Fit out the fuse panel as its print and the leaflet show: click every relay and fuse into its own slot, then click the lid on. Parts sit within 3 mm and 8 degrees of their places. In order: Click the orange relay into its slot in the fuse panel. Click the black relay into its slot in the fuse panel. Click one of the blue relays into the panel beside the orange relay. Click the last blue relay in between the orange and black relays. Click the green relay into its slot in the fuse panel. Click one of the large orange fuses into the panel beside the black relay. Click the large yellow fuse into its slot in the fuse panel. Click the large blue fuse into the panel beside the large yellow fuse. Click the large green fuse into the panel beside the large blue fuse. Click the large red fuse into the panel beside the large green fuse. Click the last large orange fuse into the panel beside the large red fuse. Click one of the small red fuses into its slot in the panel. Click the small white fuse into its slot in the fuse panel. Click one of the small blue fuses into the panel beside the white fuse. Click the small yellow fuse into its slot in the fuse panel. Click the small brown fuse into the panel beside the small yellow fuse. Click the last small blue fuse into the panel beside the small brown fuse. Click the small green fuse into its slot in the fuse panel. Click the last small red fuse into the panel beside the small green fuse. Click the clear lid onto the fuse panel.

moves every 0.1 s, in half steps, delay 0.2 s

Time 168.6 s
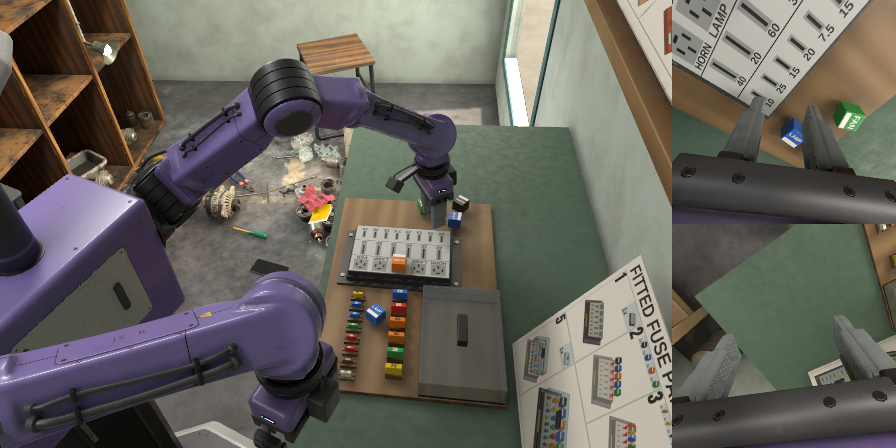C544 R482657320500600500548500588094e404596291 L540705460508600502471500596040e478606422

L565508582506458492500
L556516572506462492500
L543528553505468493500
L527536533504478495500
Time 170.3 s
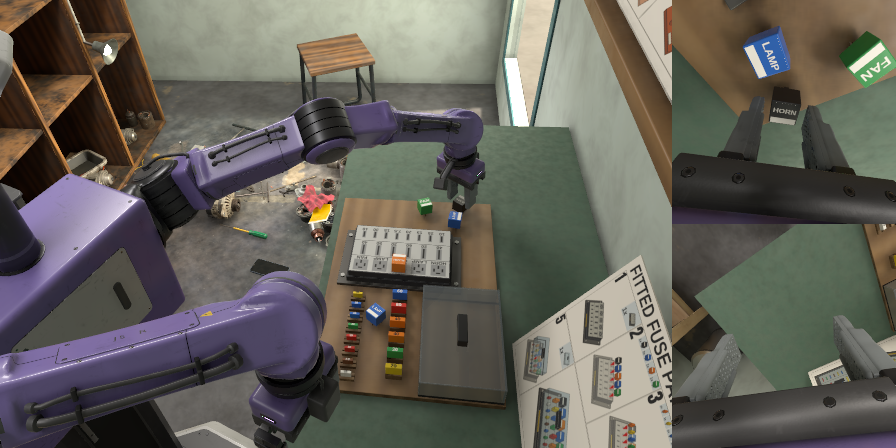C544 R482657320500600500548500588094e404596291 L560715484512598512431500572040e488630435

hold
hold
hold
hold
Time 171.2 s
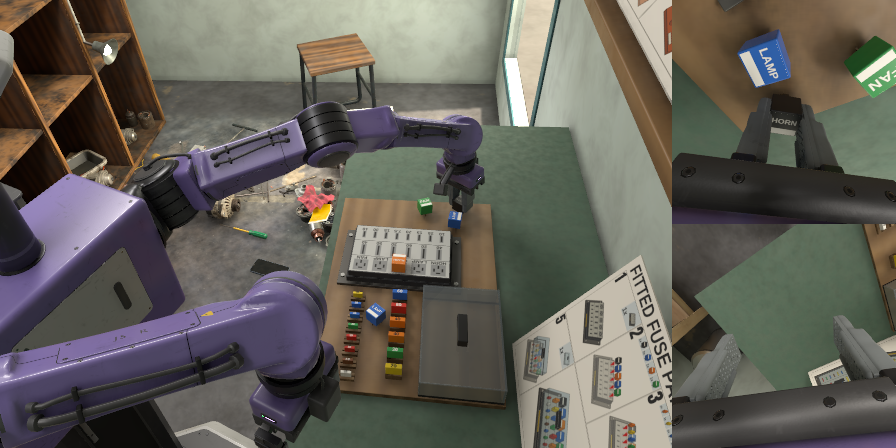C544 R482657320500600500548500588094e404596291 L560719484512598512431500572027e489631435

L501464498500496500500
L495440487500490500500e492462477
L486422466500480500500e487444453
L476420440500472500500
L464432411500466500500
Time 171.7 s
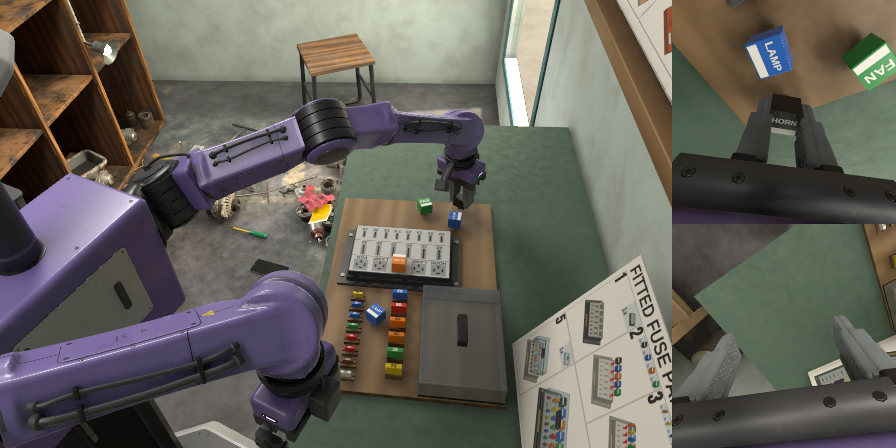C544 R482657320500600500548500588094e404596291 L560714483512598512429500571027e488628434

L456452390502464501500
L450470377501462503500
L450484372499462502500e462464386
L448494371499462502500
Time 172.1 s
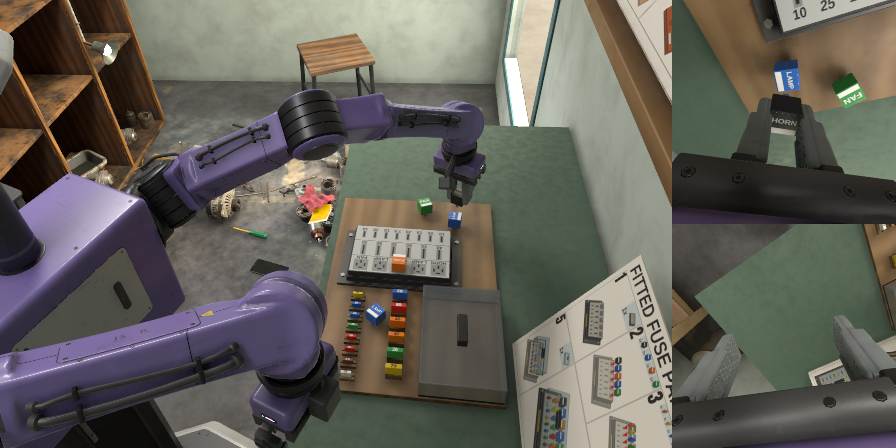C544 R482657320500600500548500588094e404596291 L555703471511598514418501557027e484617420

L449500374499462502500
L451504379499464502500
L455514392499468502500
L463526408499472502500
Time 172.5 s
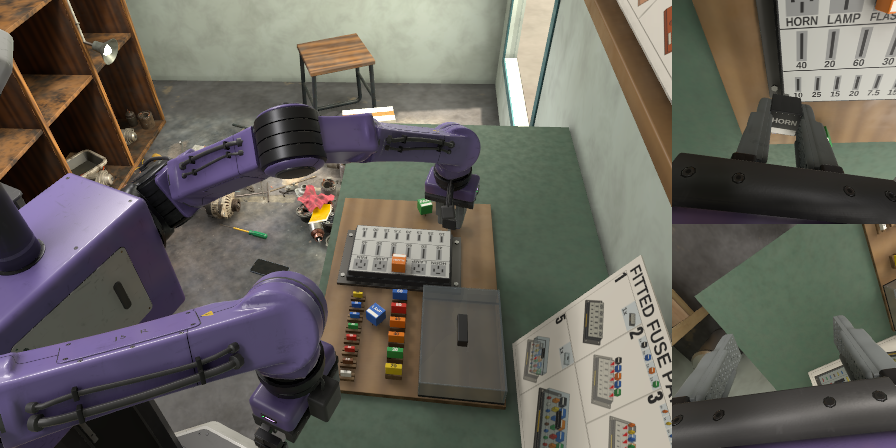C544 R482657320500600500548500588094e404596291 L547701449507598517407501538027e477611402

L474536434499478502500
L484542461499484502500
L493540482e504522484
L496530494
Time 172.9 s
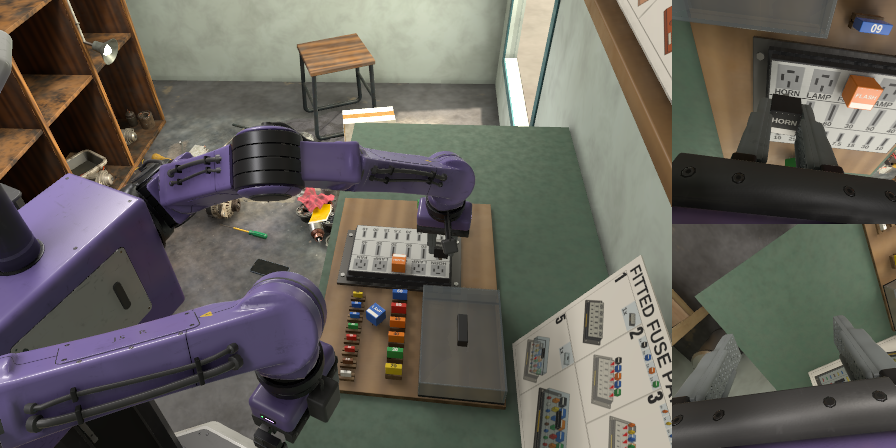C544 R482657320500600500548500588094e404596291 L540704433504598518402500521027e472611390

L498518499
L500512500
L500512500
L500512500
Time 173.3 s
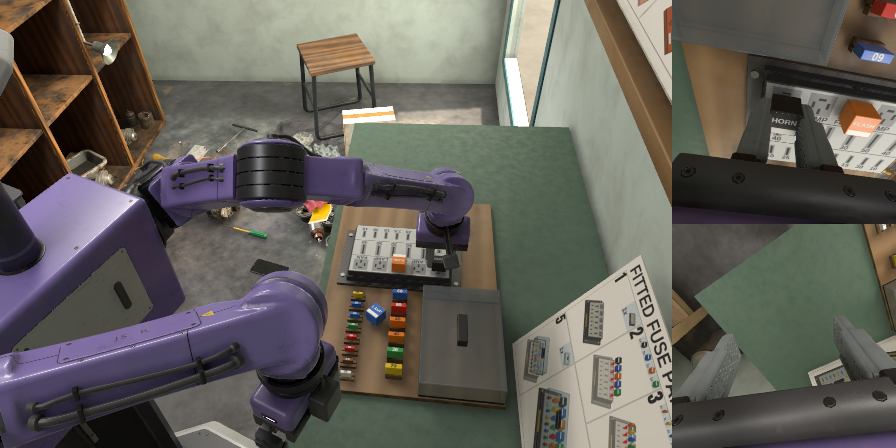C544 R482657320500600500548500588094e404596291 L540709431503598517402500517027e473614388

L500514500
hold
hold
hold
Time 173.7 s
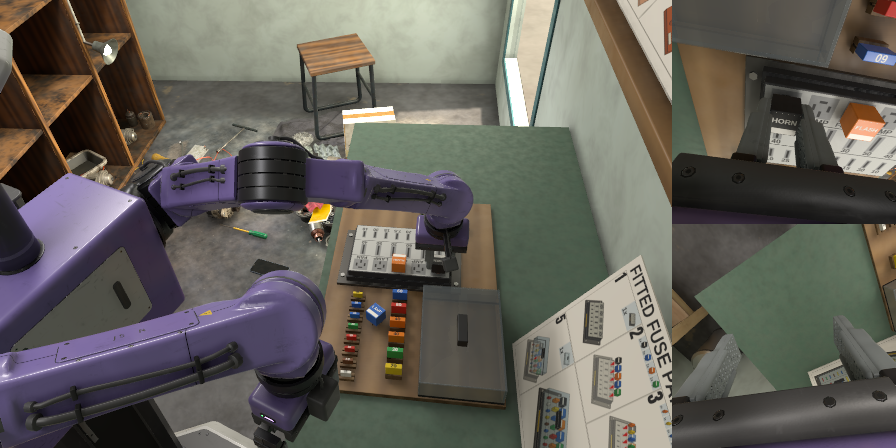C544 R482657320500600500548500588094e404596291 L540711431503598518402500517027e473615388

L501512498
L501516498
L501522498
L500528500
hold
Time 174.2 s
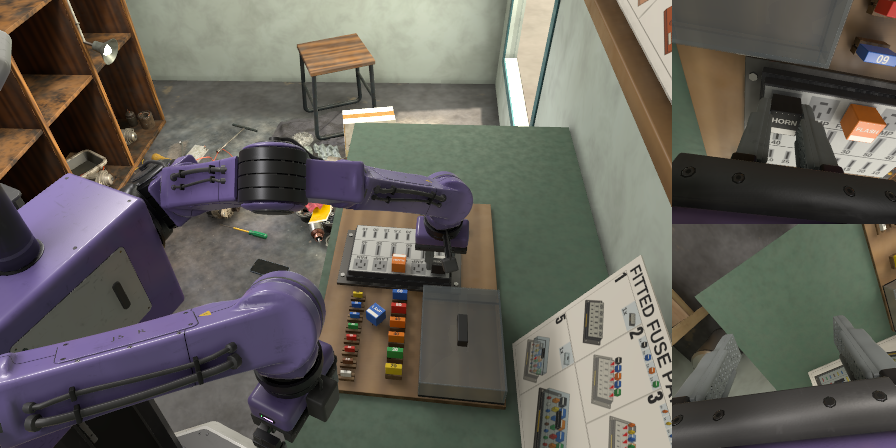C544 R482657320500600500548500588094e404596291 L540711431503598518402500517027e473616388

hold
hold
L501508498
L501498498
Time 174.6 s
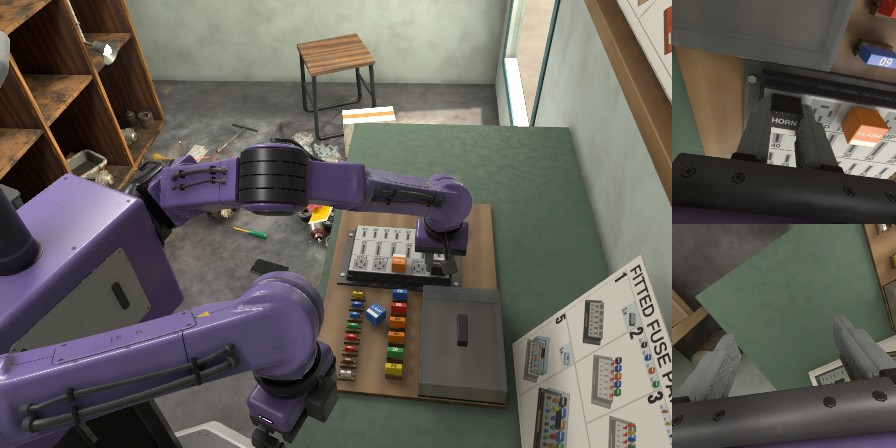C544 R482657320500600500548500588094e404596291 L540713431504598518402500518027e474616389

L501496498
hold
hold
hold
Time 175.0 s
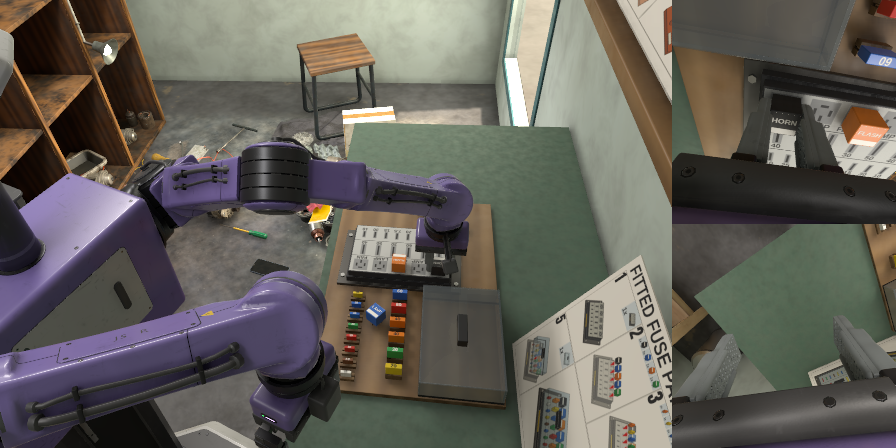C544 R482657320500600500548500588094e404596291 L540713431503598517402500518027e474616389

L499496497501498498513
hold
hold
L498498499500500500500
L500488500
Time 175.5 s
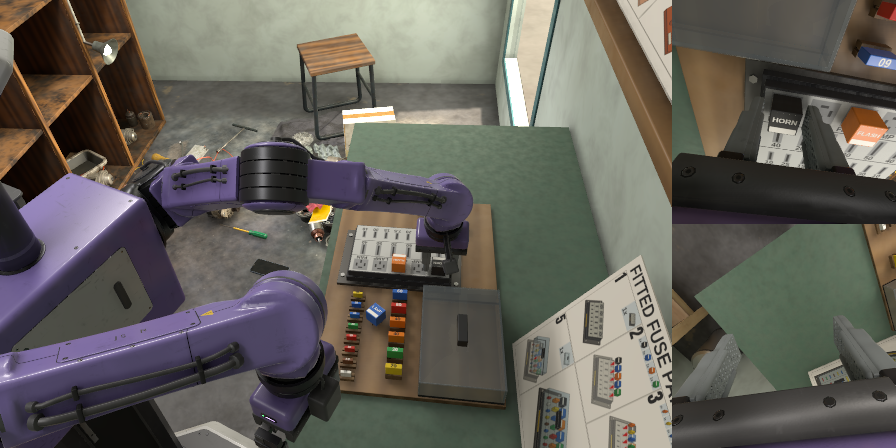C544 R482657320500600500548500588094e404596291 L540712431503598518401500517040e473615388

L500470500
L506460516497502501500
L515464541496504500500
L526478572491506501500e531496561
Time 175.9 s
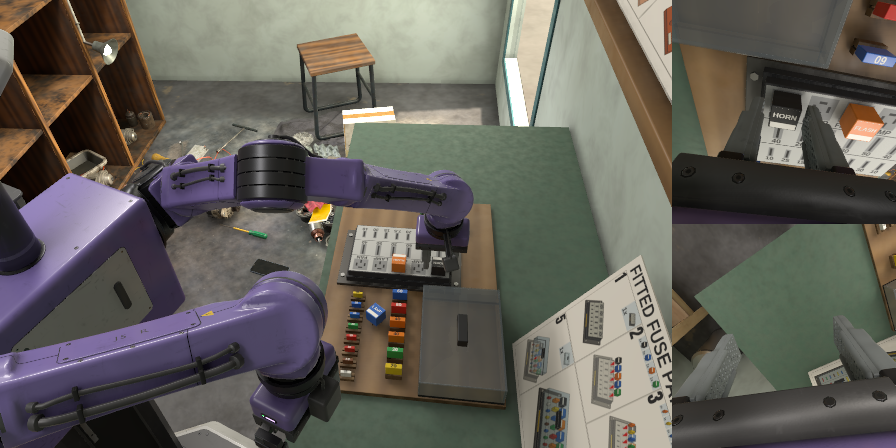C544 R482657320500600500548500588094e404596291 L540709431503598517401500517040e473614388

L535490595488508502500
L540498610488510503500
L541500618488512503500
L540502615488510503500
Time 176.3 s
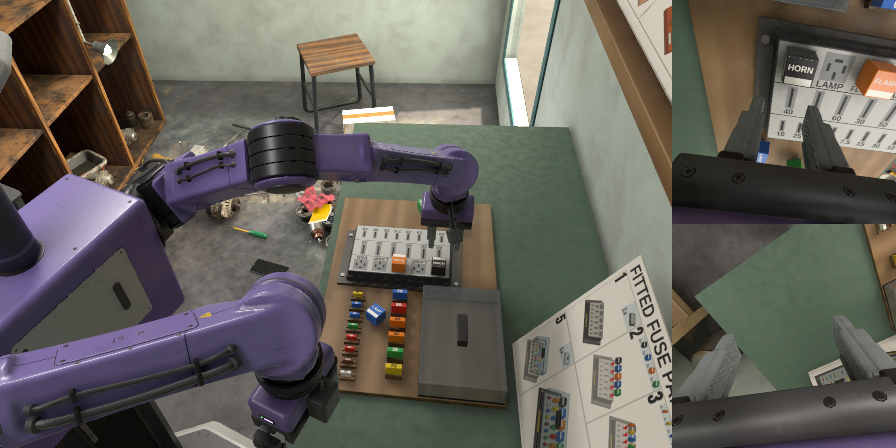C544 R482657320500600500548500588094e404596291 L544705443503599512402500521040e476613397

L537504607488510502500
L533512592488508502500
L528522577491508501500
L520530554493506501500
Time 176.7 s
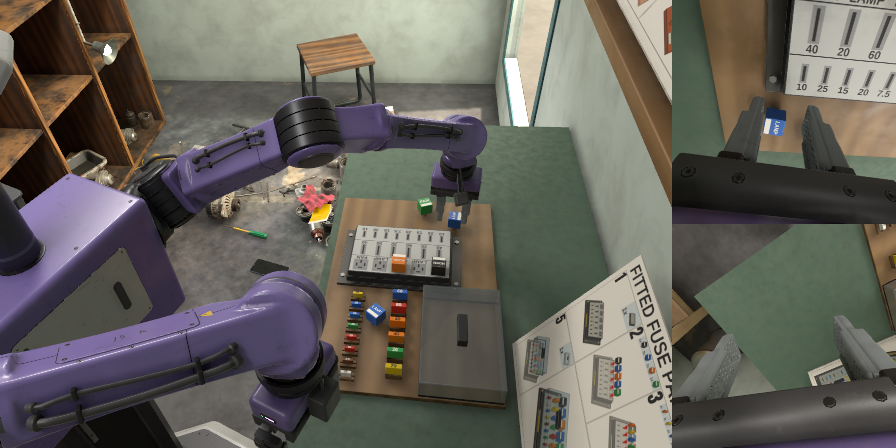C544 R482657320500600500548500588094e404596291 L551706462501600505404500527040e484617416

L513534531496504500500
L505530513
hold
hold
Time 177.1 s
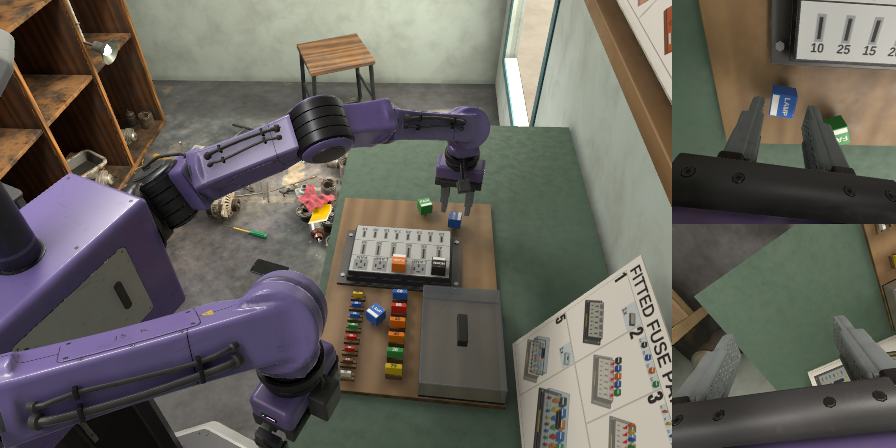C544 R482657320500600500548500588094e404596291 L554711471500600500405500530040e487624429

hold
hold
L500516500500498500500e505514493
L502530501500496500500
L500538500
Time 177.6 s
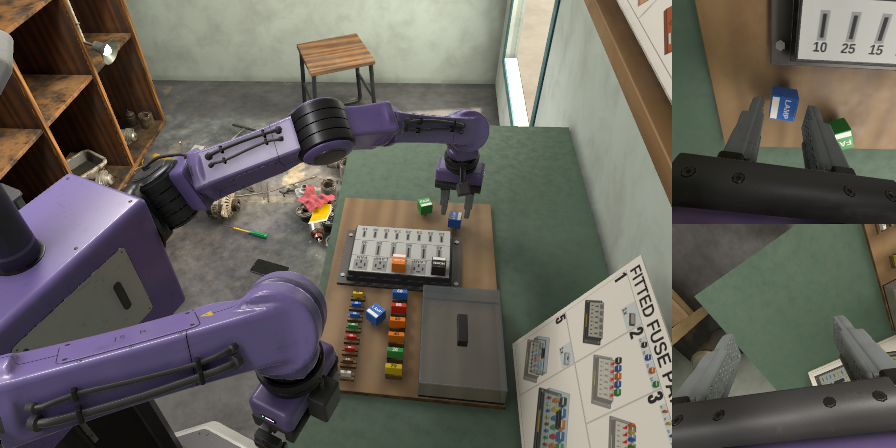C544 R482657320500600500548500588094e404596291 L554713471500600500405500530040e488626430

L500534500
L500522500
hold
hold
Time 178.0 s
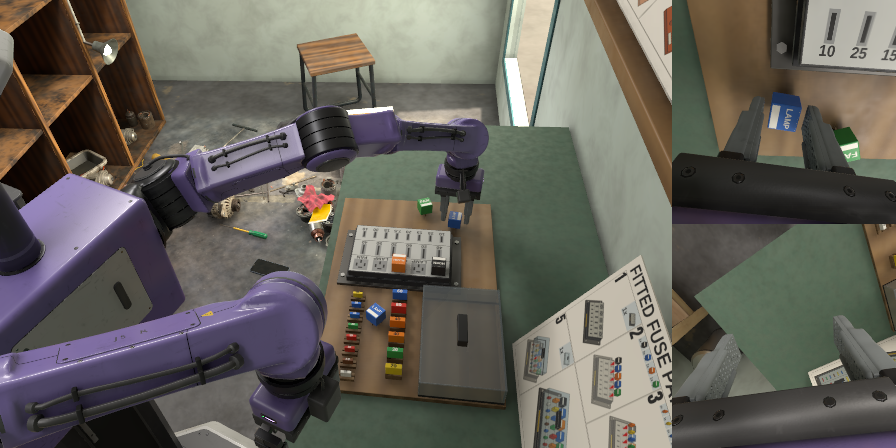C544 R482657320500600500548500588094e404596291 L554718471500600500404500528040e489630430

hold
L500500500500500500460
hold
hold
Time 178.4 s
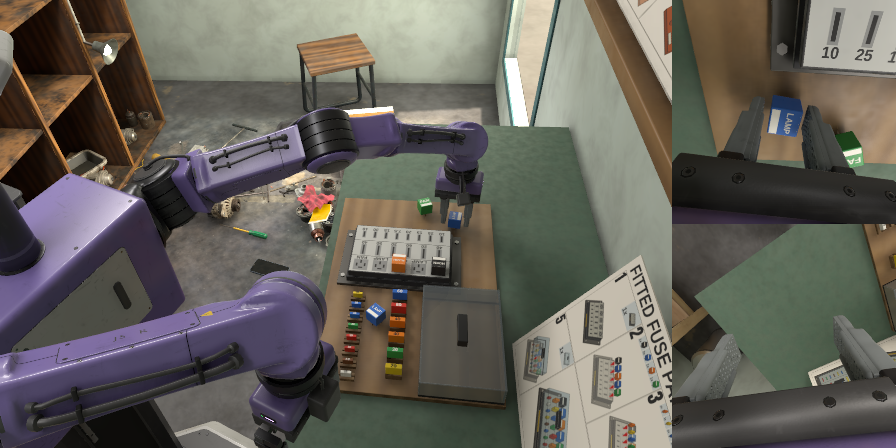C544 R482657320500600500548500588094e404596291 L554719471500600500404500528040e489631430

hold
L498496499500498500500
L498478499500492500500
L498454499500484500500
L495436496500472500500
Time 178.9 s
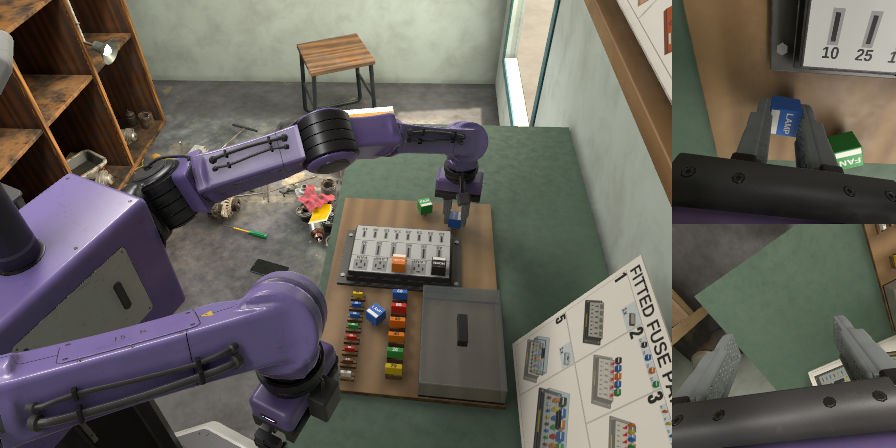C544 R482657320500600500548500588094e404596291 L554719471500600500404500528027e489631430

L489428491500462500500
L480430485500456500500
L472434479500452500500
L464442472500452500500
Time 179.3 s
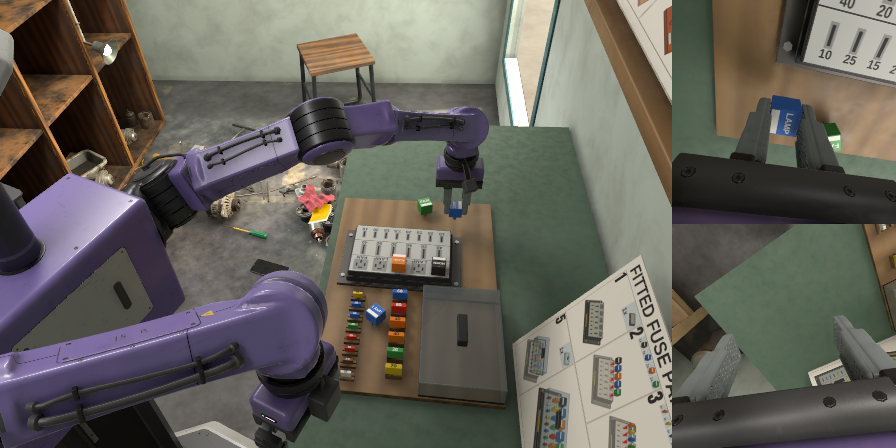C544 R482657320500600500548500588094e404596291 L554710470500600500401500515028e488625428

L458450467499452502500
L451458462499452502500e472454443
L448468458499452502500
L444476457500452500500
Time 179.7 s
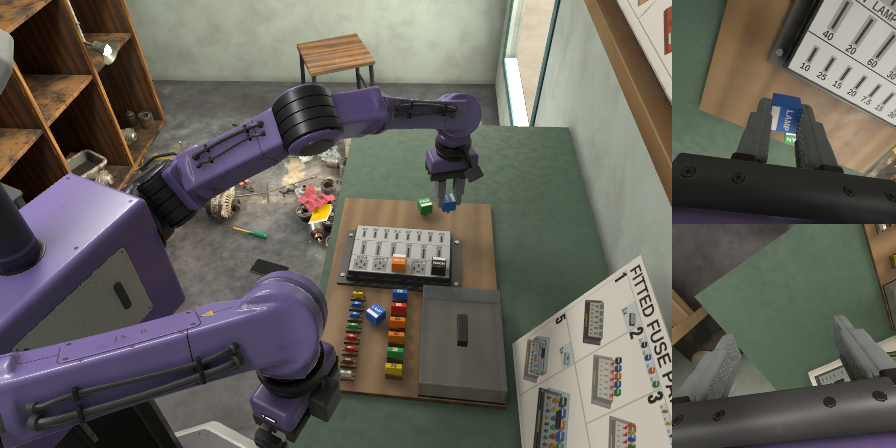C544 R482657320500600500548500588094e404596291 L548699465501600500401501483027e483615422

L443482456500452500500
L439488454500450500500
L440494453499450502500
L440498453499452502500
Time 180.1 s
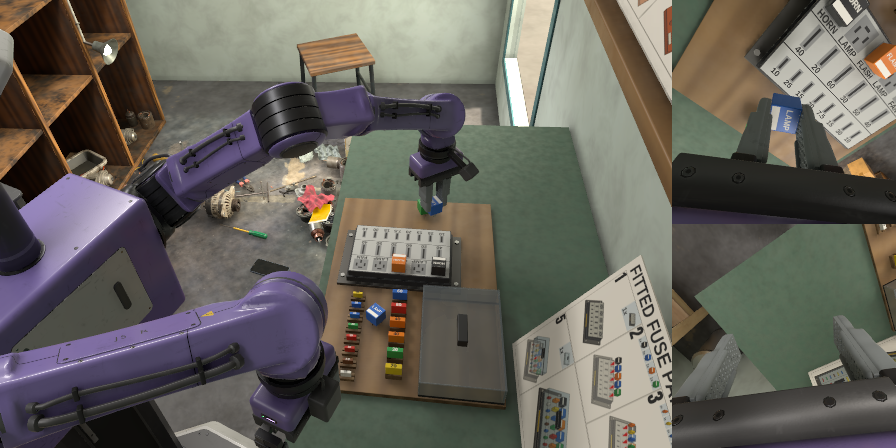C544 R482657320500600500548500588094e404596291 L540695459501600500409501460027e478608411

L440502453499452502500
L442504453499452502500e463488443
L440506453499452502500
L441510455499452502500
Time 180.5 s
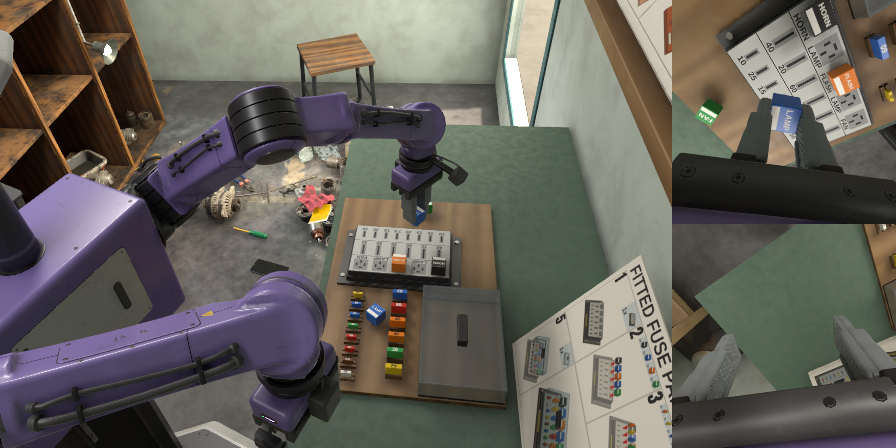C544 R482657320500600500548500588094e404596291 L529695451501600500424501435027e472603402

L441514455500452500500
L443522456500452500500
L446530459500452500500
L454540465499452502500e480496481
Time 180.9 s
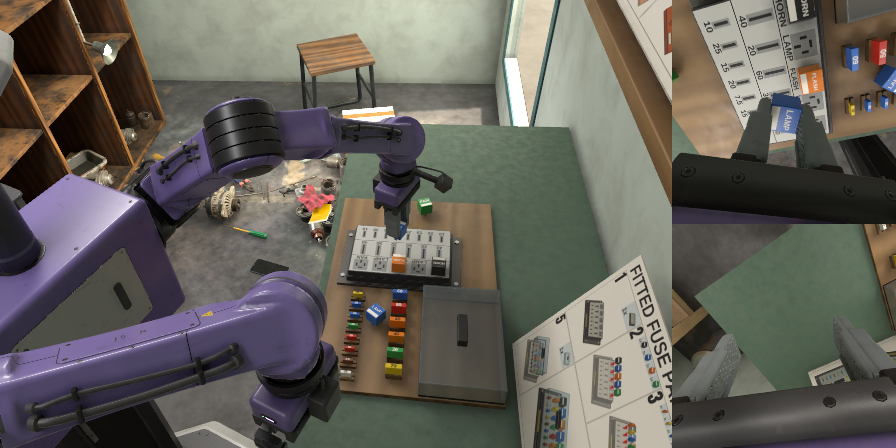C544 R482657320500600500548500588094e404596291 L518697443500600500448500414027e465602393

L464550472499452502500e492494499
L477552482499462502500e505492515
L486548492500472500500e513500514
L494534498e513504510
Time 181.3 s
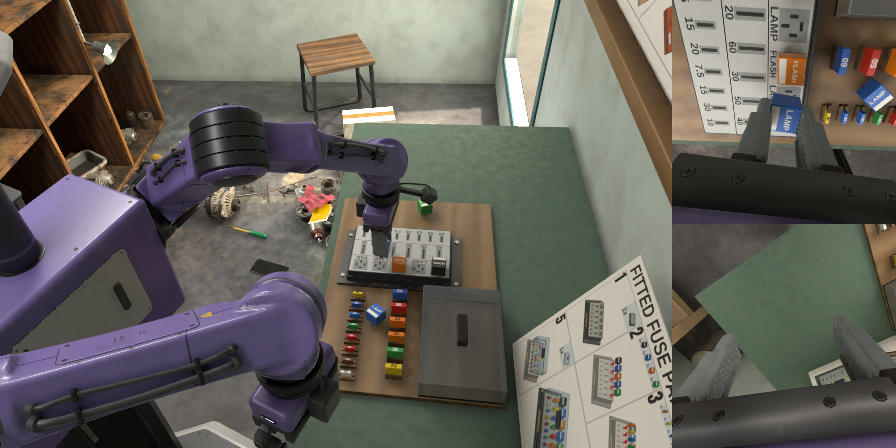C544 R482657320500600500548500588094e404596291 L511704437500600500474500403027e461601388

L498522499e511506505
L499514497
L500512500
L500514500
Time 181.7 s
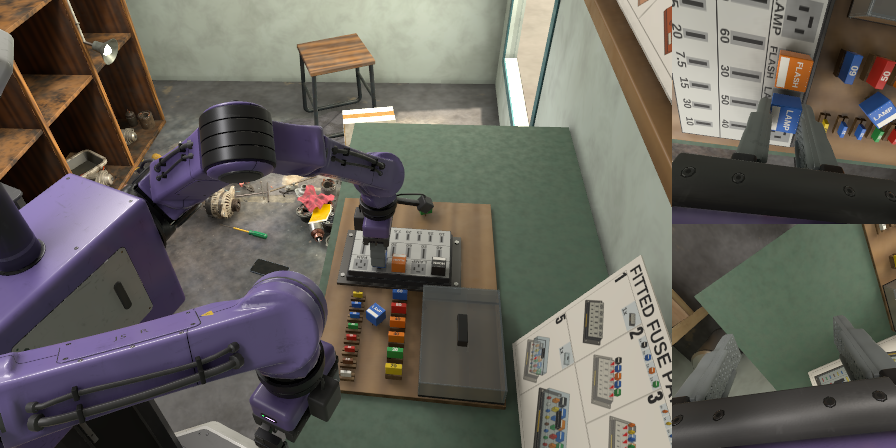C544 R482657320500600500548500588094e404596291 L510709436500600500483500401027e463601390

L500516500
L500516500
hold
hold
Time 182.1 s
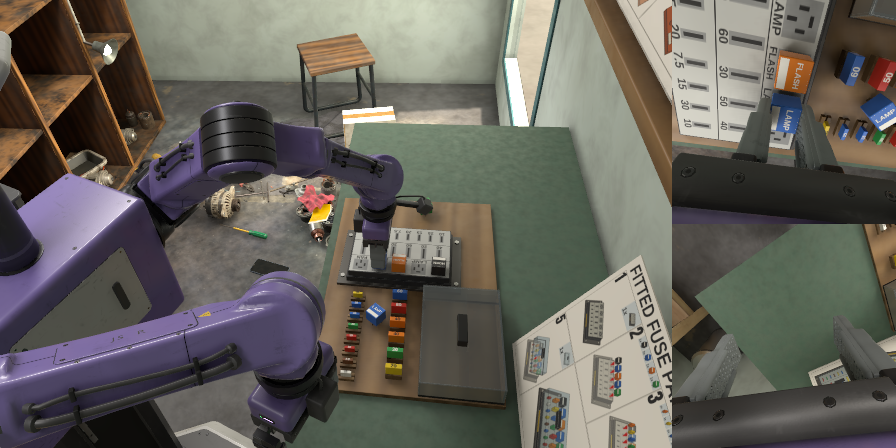C544 R482657320500600500548500588094e404596291 L510711436501600500483500401027e464602391

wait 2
L500514500
L500520500
L500526500
L500524500
hold
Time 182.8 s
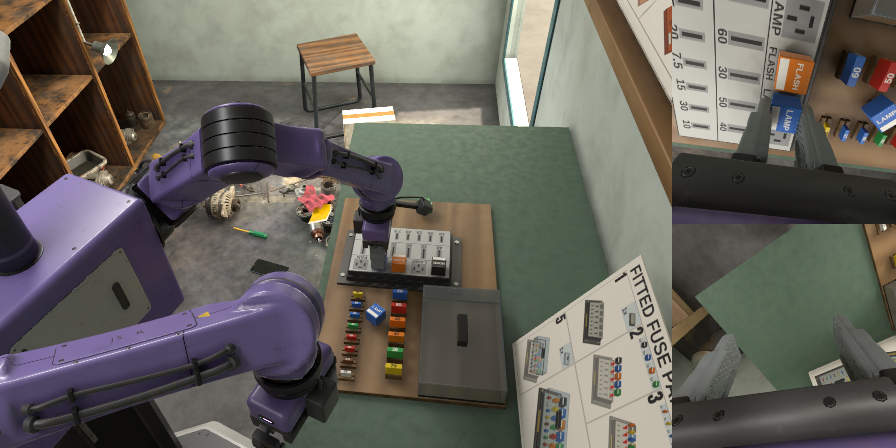C544 R482657320500600500548500588094e404596291 L510711436501600500483501401027e464602391

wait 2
L500508500
L500498500
L500496500
L500496500499500502500
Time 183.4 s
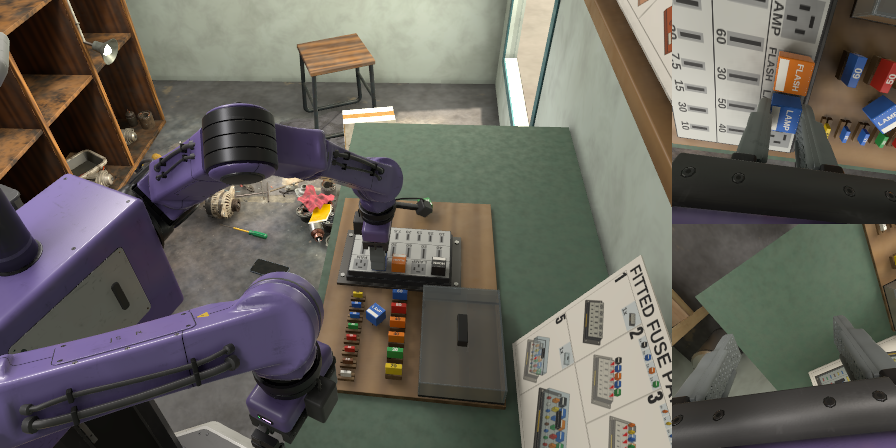C544 R482657320500600500548500588094e404596291 L510712436501600501483501401027e465602391

hold
hold
hold
L500496500500500500513
hold
